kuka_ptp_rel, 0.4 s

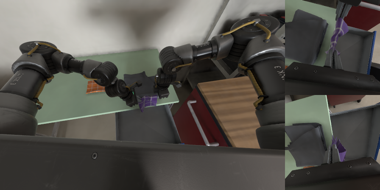R joints 95 11 -111 111 -69 -8 82, 458 -81 972, 10 3 -99, -95 -29 -10, 2. L joints 83 25 -104 126 -52 -32 -76, 421 38 971, 23 -45 -86, -95 -29 -10, 4. Torso joints 831. Base. Head 3 58. Camera 119 2 1512, 53 3 -85, 5 -100 0

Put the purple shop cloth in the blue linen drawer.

R: PTP_REL {A1 0.02, A2 0.02, A3 0.06, A4 -0.05, A5 0.02, A6 0.05, A7 -0.06}
R: GRIP(1.2)
L: PTP_REL {A1 0.14, A2 0.01, A3 0.03, A4 0.05, A5 -0.13, A6 0.12, A7 0.14}
L: GRIP(0.0)
SET_base({forward 0.0, left 0.0, turn_left -1.22})
